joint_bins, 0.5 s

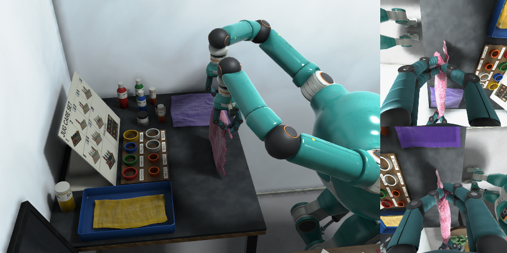R joints 150 83 -88 100 -62 104 51, 484 -255 227, 0 1 -100, -100 1 0, 0, tips 0 -6 147, 12 8 148, -12 9 147. L joints 146 35 -74 75 -68 103 75, 491 -49 227, 1 -1 -100, 100 -2 1, 0, tips 0 2 144, 12 -15 145, -12 -13 146. Torso joints 305. Base. Camera 717 1054 1110, -7 -79 -61, -99 11 -3

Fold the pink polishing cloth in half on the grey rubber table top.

141 93 131 111 141 131 151 1 128 128 128 128 128 128 128 128 128 129 163 135 148 135 142 120 0 128 128 128 128 128 128 128 128 128 129 128 128 128
